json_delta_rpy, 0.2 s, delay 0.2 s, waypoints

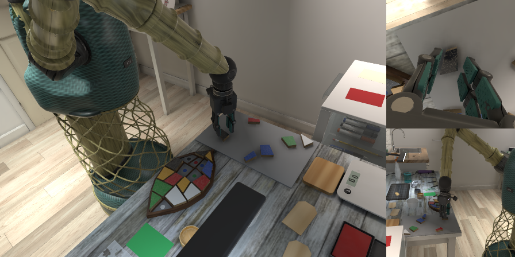R 657 -134 52, -1 -1 -100, 80 61 -1, 38. Camera 868 -811 668, -34 68 -65, 93 36 -10

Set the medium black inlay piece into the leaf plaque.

{"arm": {"position": {"x": 0.8, "y": 1.9, "z": -1.9}, "rotation": {"roll": 0.3, "pitch": -0.1, "yaw": 0.3}}}
